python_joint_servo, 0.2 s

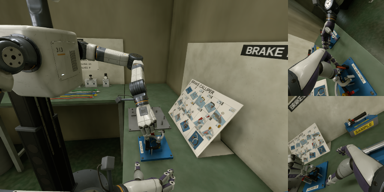R joints -2 40 -5 93 105 -37 5, 538 -264 84, 18 91 -36, 98 -20 0, 96, tips 15 -12 123, 21 106 124, 4 106 125, -13 107 122, -28 104 102. L joints 78 15 -101 95 57 -41 8, 508 -111 94, 26 4 -97, -16 99 0, 0, tips 15 -36 124, 16 -57 125, 6 -45 63, -10 -43 56, -22 -42 51. Torso joints 791. Base. Camera 520 -575 474, -6 93 -37, 100 8 2
right.servo_j([-0.038, 0.704, -0.079, 1.622, 1.834, -0.637, 0.095])
right.gripper.move(0.096)
right.move_thumb(0.015, -0.012, 0.123)
right.move_index(0.021, 0.106, 0.124)
right.move_middle(0.004, 0.106, 0.125)
right.move_ring(-0.013, 0.107, 0.122)
right.move_little(-0.028, 0.104, 0.102)
left.servo_j([1.370, 0.255, -1.768, 1.653, 0.997, -0.720, 0.141])
left.gripper.move(0.000)
left.move_thumb(0.015, -0.036, 0.124)
left.move_index(0.016, -0.057, 0.125)
left.move_middle(0.006, -0.045, 0.063)
left.move_ring(-0.010, -0.043, 0.056)
left.move_little(-0.022, -0.042, 0.051)
torso.move(0.791)
base.move(0.000, 0.000, 0.000)

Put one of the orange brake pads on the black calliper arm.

left.servo_j([1.360, 0.253, -1.771, 1.647, 0.986, -0.714, 0.141])
left.move_thumb(0.016, -0.047, 0.121)
left.move_index(0.018, -0.047, 0.122)
left.move_little(-0.021, -0.041, 0.052)
